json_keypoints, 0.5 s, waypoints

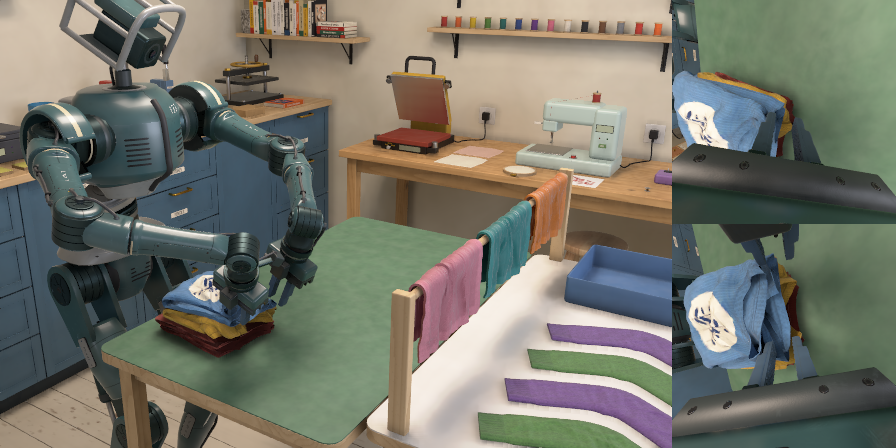R 464 -122 873, -38 34 -86, 92 2 -40, 24. L 475 -3 870, -40 2 -92, 92 -4 -40, 24. Base. Camera 1346 -1110 1534, -51 79 -33, 84 54 0
{"right": {"points": [509.7, -162.9, 976.3, 443.5, -122.8, 881.9, 484.2, -121.9, 864.2]}, "left": {"points": [522.4, -4.9, 980.4, 495.1, -3.3, 861.5, 454.5, -1.7, 879.0]}, "base": [0.0, 0.0, 0.000]}

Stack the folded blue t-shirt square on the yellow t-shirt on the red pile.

{"right": {"points": [533.8, -163.6, 991.6, 486.0, -122.9, 886.9, 529.1, -123.2, 876.5]}, "left": {"points": [547.5, -2.8, 995.5, 541.1, -2.5, 873.7, 498.1, -0.7, 884.0]}, "base": [-0.1, -0.1, 0.000]}
